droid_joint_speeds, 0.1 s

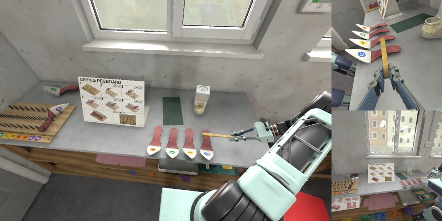R joints 47 71 -1 73 36 85 24, 434 -201 67, 3 83 -55, 100 -4 0, 13. Torso joints 404. Base. Head 6 49. Camera -2 143 757, 66 7 -75, 10 -99 0

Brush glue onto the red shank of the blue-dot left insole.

[0.01, 0.01, 0.00, -0.01, 0.00, 0.01, 0.00, 0.94, 0.000, 0.003, -0.039, 0.00, 0.00, 0.00]
